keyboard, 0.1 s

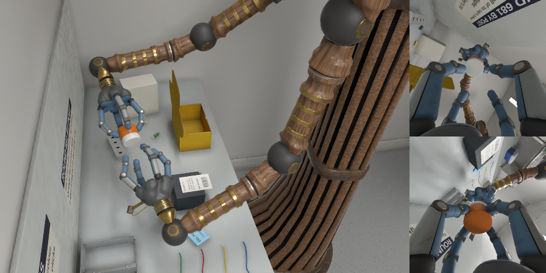R -235 834 985, 45 42 -79, 19 -91 -37, 58, tips 0 -38 178, 39 -1 178, 0 39 178, -39 0 178. L -175 862 883, -46 -34 82, -83 -16 -54, 79, tips 0 50 179, 50 0 179, 0 -49 179, -50 0 179. Base. Camera 1100, 3 65 76, 100 -5 0

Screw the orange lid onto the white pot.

R> d1 r3 s1 k3 q2 j3 x15
